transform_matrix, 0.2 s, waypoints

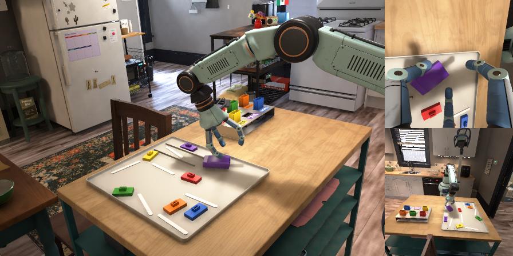R 562 59 75, -36 -21 -91, -83 51 21, 76, tips 0 -46 146, 40 23 147, -39 23 147. Base. Camera -38 828 574, 64 -65 -40, -73 -68 -6
matrix: -0.424 -0.832 -0.357 0.562 -0.831 0.514 -0.211 0.059 0.359 0.208 -0.910 0.075; gripper: 0.076; thumb: 0.000 -0.046 0.146; index: 0.040 0.023 0.147; middle: -0.039 0.023 0.147
base: 0.000 0.000 0.000

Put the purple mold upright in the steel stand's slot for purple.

matrix: -0.406 -0.839 -0.364 0.559 -0.836 0.501 -0.222 0.062 0.368 0.214 -0.905 0.071; thumb: 0.000 -0.046 0.147; middle: -0.040 0.023 0.147
